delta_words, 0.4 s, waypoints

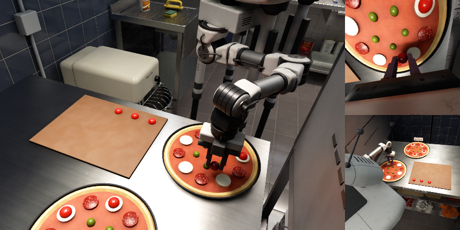R 147 545 463, -1 100 0, 94 1 -35, 28. Base. Camera 614, 3 63 78, 100 -4 0

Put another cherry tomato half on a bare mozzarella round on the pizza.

R right 27 down 15 near 22 tipaway 0 close 2 B500500500
